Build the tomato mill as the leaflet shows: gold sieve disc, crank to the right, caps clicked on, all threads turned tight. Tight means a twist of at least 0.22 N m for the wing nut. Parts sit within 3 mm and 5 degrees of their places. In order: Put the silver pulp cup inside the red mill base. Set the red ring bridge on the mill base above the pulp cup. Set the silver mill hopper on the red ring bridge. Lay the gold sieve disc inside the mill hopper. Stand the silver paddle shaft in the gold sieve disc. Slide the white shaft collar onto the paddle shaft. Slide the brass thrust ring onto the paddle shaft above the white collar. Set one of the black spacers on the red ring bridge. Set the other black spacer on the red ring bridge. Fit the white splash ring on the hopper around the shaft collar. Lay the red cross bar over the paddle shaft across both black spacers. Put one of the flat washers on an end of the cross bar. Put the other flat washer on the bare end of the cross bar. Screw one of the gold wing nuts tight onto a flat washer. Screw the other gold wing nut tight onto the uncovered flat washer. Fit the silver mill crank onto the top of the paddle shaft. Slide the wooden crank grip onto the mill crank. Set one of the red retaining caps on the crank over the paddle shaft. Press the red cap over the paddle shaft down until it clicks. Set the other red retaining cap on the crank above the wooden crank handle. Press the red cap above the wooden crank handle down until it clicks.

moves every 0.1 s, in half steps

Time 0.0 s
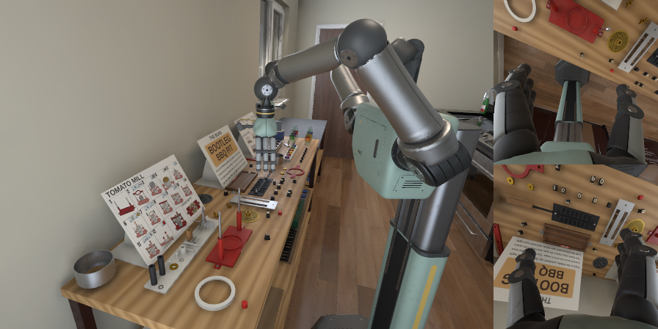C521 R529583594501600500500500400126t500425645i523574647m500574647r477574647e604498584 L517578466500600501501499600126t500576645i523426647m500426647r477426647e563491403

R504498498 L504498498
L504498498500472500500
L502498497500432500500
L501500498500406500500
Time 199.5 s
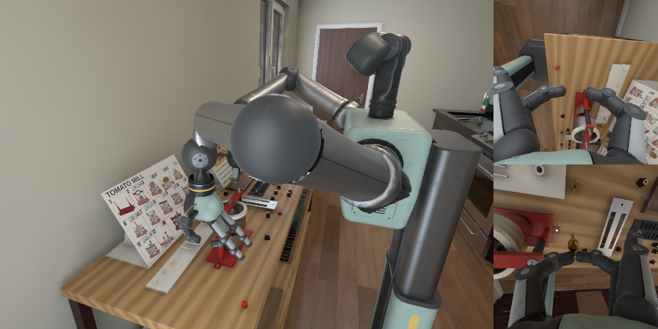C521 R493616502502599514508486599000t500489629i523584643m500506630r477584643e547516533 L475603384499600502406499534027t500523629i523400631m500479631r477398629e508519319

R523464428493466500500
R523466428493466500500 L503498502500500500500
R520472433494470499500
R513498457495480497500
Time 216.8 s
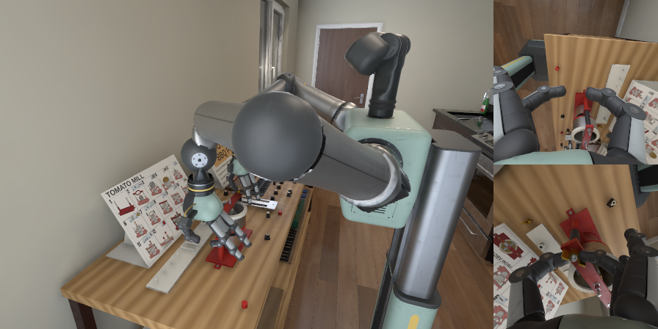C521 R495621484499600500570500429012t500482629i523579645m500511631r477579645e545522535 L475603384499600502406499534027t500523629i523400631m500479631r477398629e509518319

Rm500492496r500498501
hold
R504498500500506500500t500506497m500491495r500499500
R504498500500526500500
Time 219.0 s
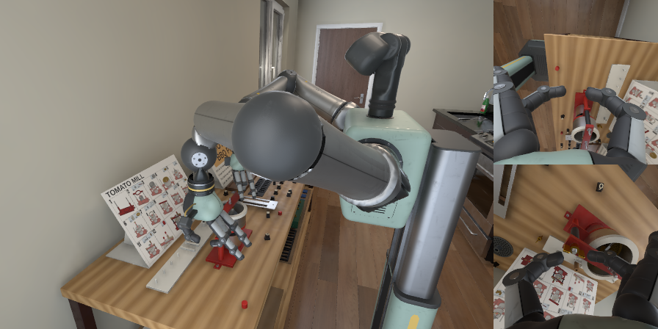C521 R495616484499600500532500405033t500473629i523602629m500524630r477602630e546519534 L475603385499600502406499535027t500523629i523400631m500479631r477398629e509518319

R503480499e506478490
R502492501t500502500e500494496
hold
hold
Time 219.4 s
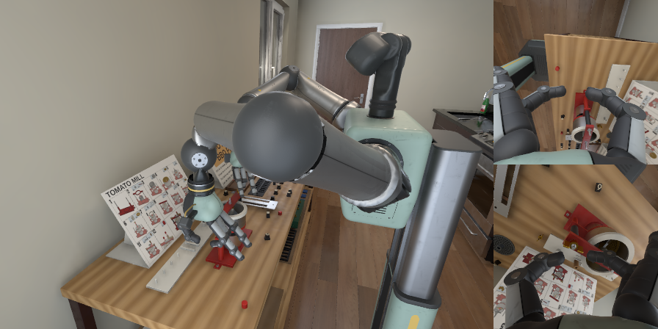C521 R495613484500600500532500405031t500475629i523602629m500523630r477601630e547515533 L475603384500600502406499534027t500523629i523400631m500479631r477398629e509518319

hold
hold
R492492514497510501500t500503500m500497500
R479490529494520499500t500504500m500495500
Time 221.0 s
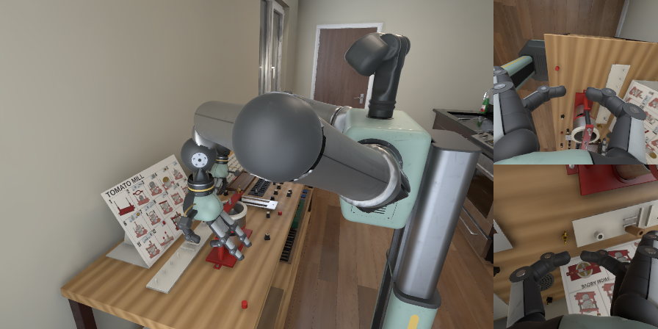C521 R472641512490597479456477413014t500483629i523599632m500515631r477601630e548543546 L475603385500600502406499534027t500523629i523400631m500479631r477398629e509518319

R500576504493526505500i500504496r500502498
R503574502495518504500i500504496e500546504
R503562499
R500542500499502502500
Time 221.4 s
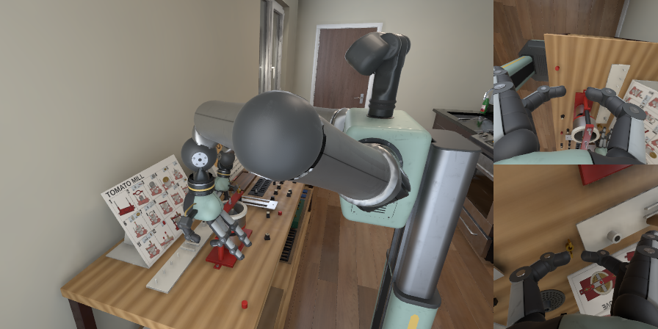C521 R471657513484596477445472421014t500483629i523598633m500515631r477601631e548553548 L475603385499600502406499534027t500523629i523400631m500479631r477398629e509518319

R503522499r500503497
Ri500504496
R504498500
hold
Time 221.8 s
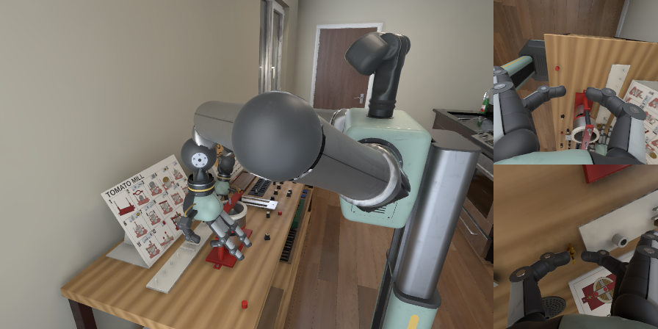C521 R471660513484596477445472422015t500483629i523598633m500515631r477601631e548555548 L475603385499600502406499534027t500523629i523400631m500479631r477398629e509518319

R503500499
R501510498502498501500i500504496
R501522498
R501526498500498500500
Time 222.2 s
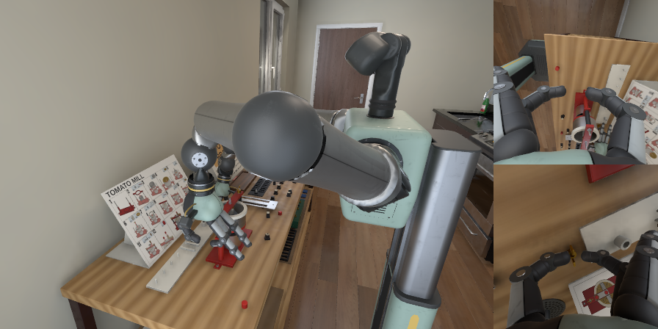C521 R471662512484596477445472421015t500483629i523598633m500515631r477601631e547557547 L475603385499600502406499534027t500523629i523400631m500479631r477398629e509518319

R503520499i500507494
R502510501
Ri500504496
Ri500501499
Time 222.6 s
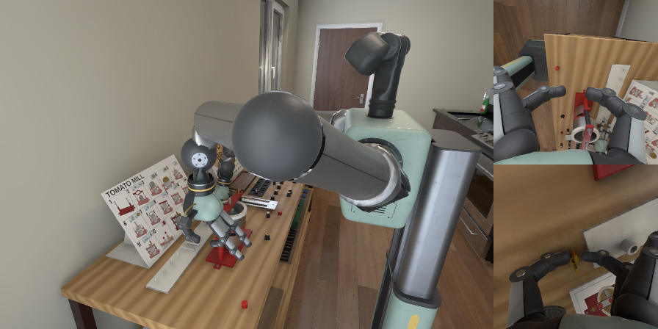C521 R471666512484596477446472421015t500483629i523603629m500515631r477601631e547559546 L475603385499600502406499534027t500523629i523400631m500479631r477398629e509518319

hold
Rt500502500m500498500r500502498
Rt500505500m500495500
hold
Rt500504500m500495500
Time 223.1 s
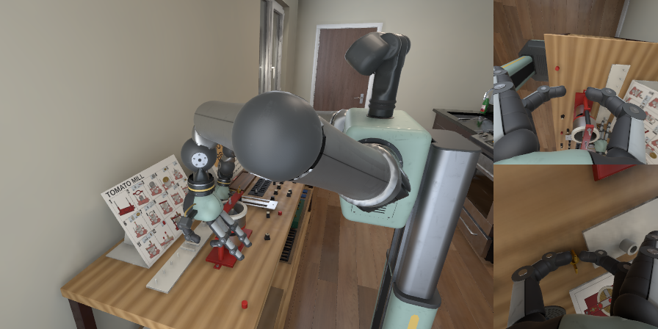C521 R471666512484596477446472421008t500486629i523601631m500512631r477600632e547559546 L475603385499600502406499534027t500523629i523400631m500479631r477398629e509518319

Rt500504500m500495500
Rm500495500
Rt500504500m500495500
Rt500500499m500498498
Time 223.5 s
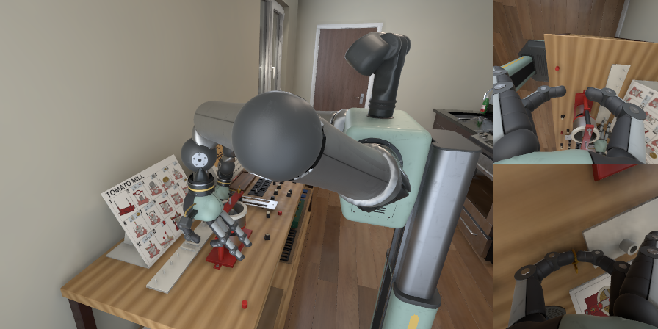C521 R471665512484596477446472421001t500489629i523601631m500508632r477600632e547559546 L475603385499600502406499534027t500523629i523400631m500479631r477398629e509518319

Rt500502498i500499500m500495496r500500499
Rt500504496i500496504m500492494r500497503
R503498499i500493505m500493496r500494505
R503494499i500494505r500494504
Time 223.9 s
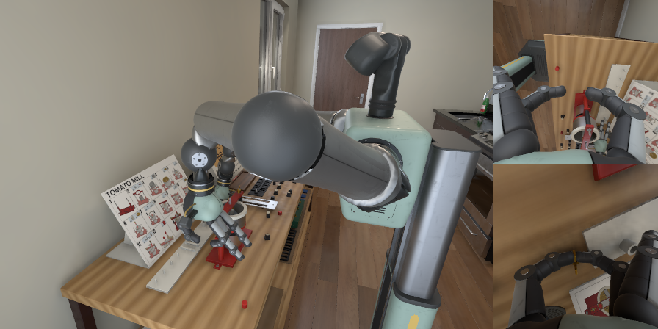C521 R471666512484596477446472421000t500489628i523596635m500506629r477596635e547559546 L475603385500600502406499534027t500523629i523400631m500479631r477398629e509518319

R502486501t500504498i500493505r500494504
R502472501i500493504r500495503
R503454499i500495503r500493504
R503432499501498498500i500495503r500493504
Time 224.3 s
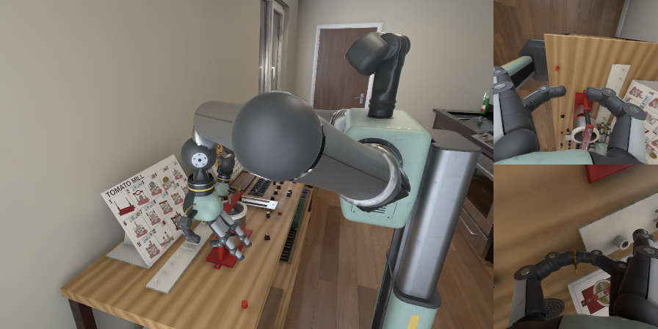C521 R471660512484596477446472421000t500489628i523587640m500506630r477589640e548555547 L475603385500600502406499534027t500523629i523400631m500479631r477398629e509518319

R503416499501494498500i500494503r500493504e503450502
R502412497501482498500r500494503e496444491
R503418495504470498500e489446482
R503422490504464498500t500505498i500496502r500496502e485448475
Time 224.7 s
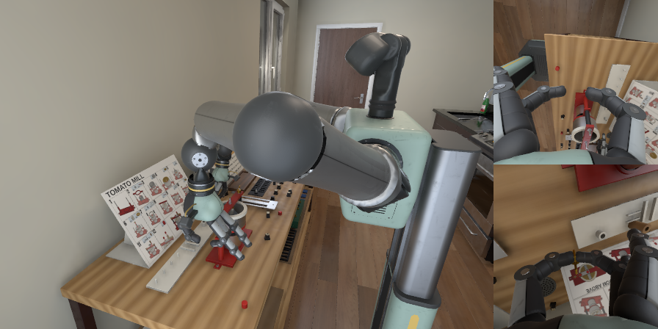C521 R471642512488597477456474414000t500489628i523582643m500506630r477581644e548544547 L475603385500600502406499534027t500523629i523400631m500479631r477398629e509518319

R503424483504464498500
R505428475505464499500
R507430467505464499500
R510436459504464498500
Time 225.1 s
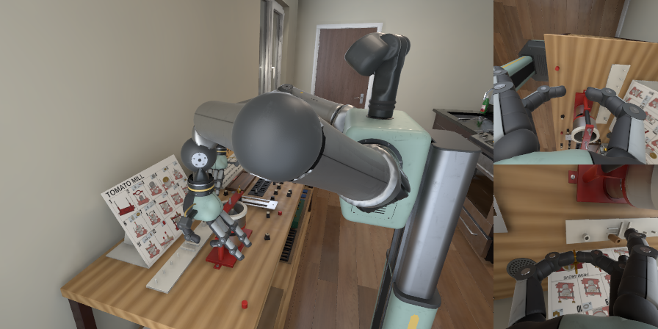C521 R472626507496597478482478404000t500490629i523579645m500507630r477579645e546533541 L475603385500600502406499534027t500523629i523400631m500479631r477398629e509518319

R510440450503464499500
R510452443504466500500
R511460437505464499500
R514468432504464500500
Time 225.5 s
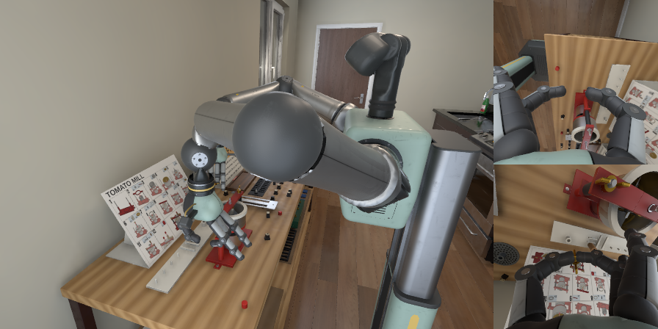C521 R474615494502598481509481402000t500490629i523579645m500507630r477579645e542524533 L475603385499600502406499534027t500523629i523400631m500479631r477398629e509518319

R513474429504466500500e480470451
R514480427504466500500e478472446
R513484426503464502500
R515490426503464502500
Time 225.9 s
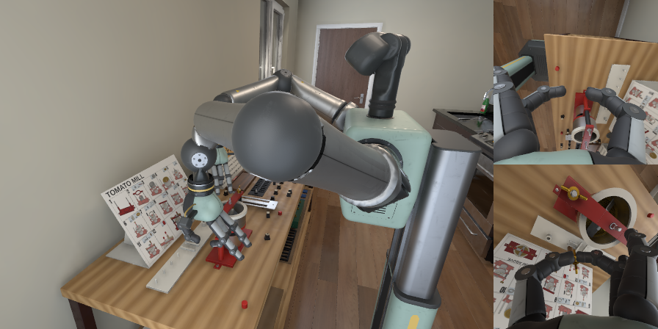C521 R476611478506599485535484408000t500490629i523579645m500507630r477578645e538518522 L475603384500600502406499534027t500523629i523400631m500479631r477398629e509518319

R514492427503466502500
R515494426503464502500
R514494425503464502500
R514492427502466504500
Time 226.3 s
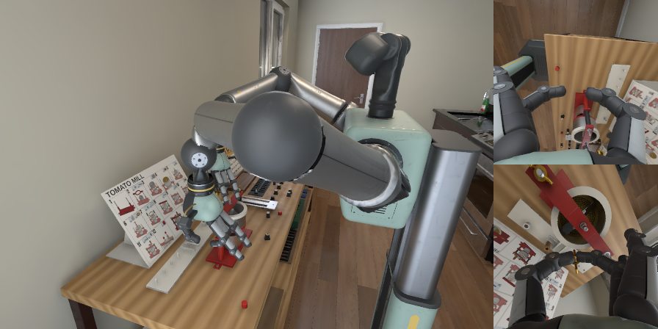C521 R479610462508599490559488420000t500490629i523579645m500507630r477578645e534516510 L475603384499600502406499534027t500523629i523400631m500479631r477398629e509518319

R515492426502464504500
R515494426502464504500
R514500432502468504500e490490437
R510516455501476503500
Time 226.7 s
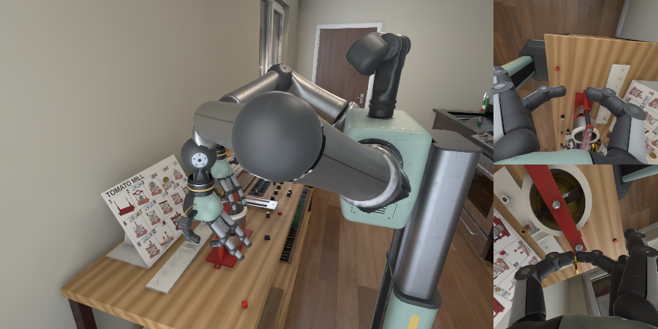C521 R481609445507600495578491438000t500490629i523579645m500507630r477578645e532513498 L475603384500600502406499534027t500523629i523400631m500479631r477398629e509518319

R506528482502486501500
R504522498500494500500
hold
hold
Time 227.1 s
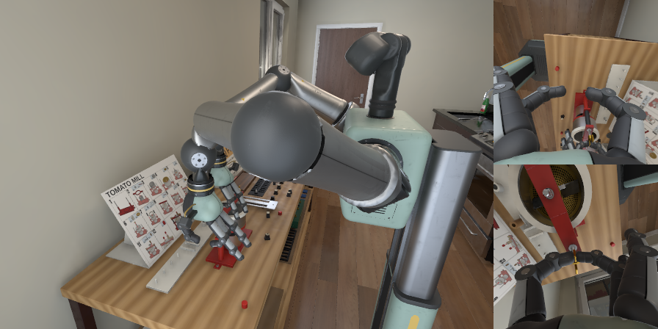C521 R481613443507600495582491443000t500490629i523579645m500507630r477578645e531515495 L475603385500600502406499534027t500523629i523400631m500479631r477398629e509518319

hold
R504498505
R504500509
R504504509
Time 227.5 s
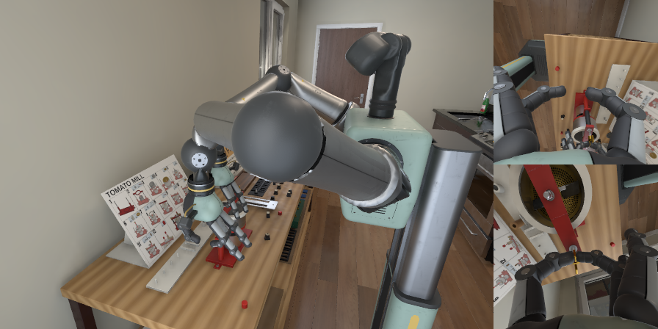C521 R482613444507600495582491443000t500490629i523579645m500507630r477578645e531515496 L475603384499600502406499534027t500523629i523400631m500479631r477398629e509518319

R504508505
R503510502
R503508502
R503504502502500501500
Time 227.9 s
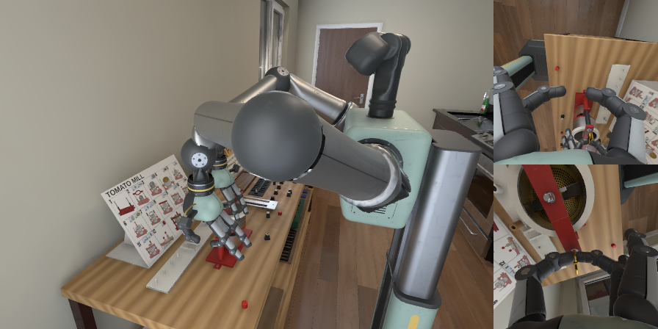C521 R482615444507600495582491443000t500490629i523579645m500507630r477578645e530516496 L475603384500600502406499534027t500523629i523400631m500479631r477398629e509518319

hold
hold
hold
R503506502501500498500
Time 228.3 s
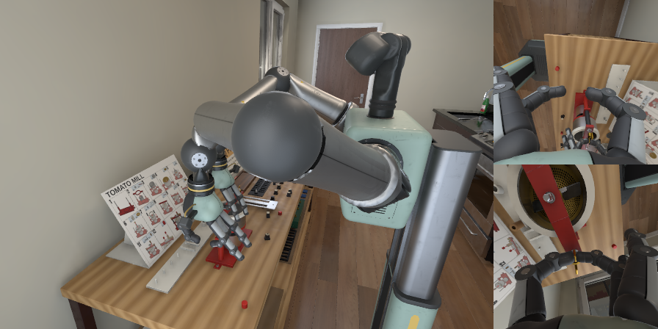C521 R482616444507600496582492443000t500490629i523579645m500507630r477578645e530516496 L475603384499600502406499534027t500523629i523400631m500479631r477398629e509518319

R504512500
R503510499
hold
hold
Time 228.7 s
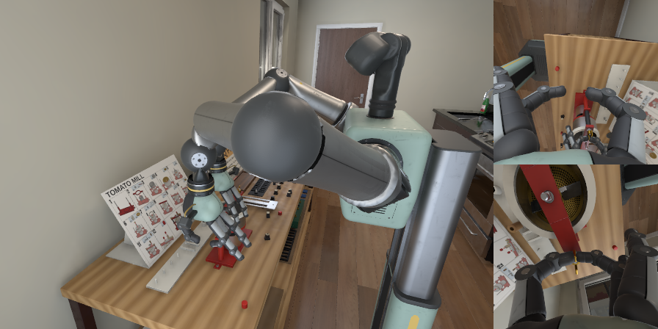C521 R482618444508600497582492443000t500490629i523579645m500507630r477578645e530517495 L475603384499600502406499534027t500523629i523400631m500479631r477398629e509518319

hold
R503498502t500502498m500497499
R503496502t500500499m500499500
Rt500499500m500501500
hold
Rt500499500
Rt500499500m500501500
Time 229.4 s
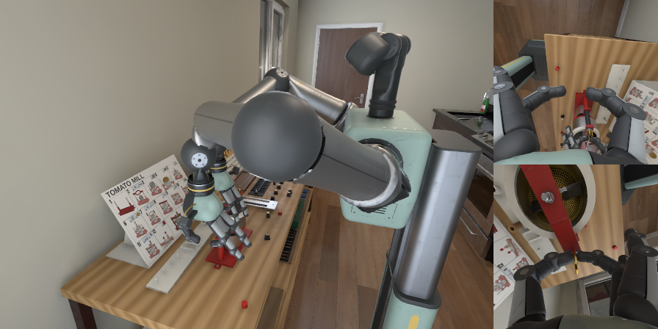C521 R482617444508600497582491443003t500488629i523579645m500508630r477578645e530517495 L475603384500600502406499534027t500523629i523400631m500479631r477398629e509518319

R506494497501500503500t500495500i500502499m500505500r500502499
R510492490t500491500i500512493m500511500r500513493
R511492488502500504500t500488500i500515491m500512500r500514492
R511492488501500505500t500485500i500515490m500512500r500513492
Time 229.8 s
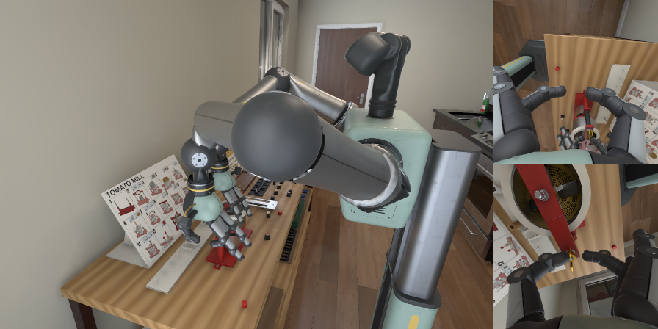C521 R483616442506600498582494443022t500479629i523590638m500519630r477590639e530516495 L475603384500600502406499534027t500523629i523400631m500479631r477398629e509518319

R510492487501500505500t500483500i500513491m500511500r500511492
R509492489t500487501m500512500r500510492
R510492490502500504500t500490506i500506495m500512505
R511492488t500491510m500512509r500505496
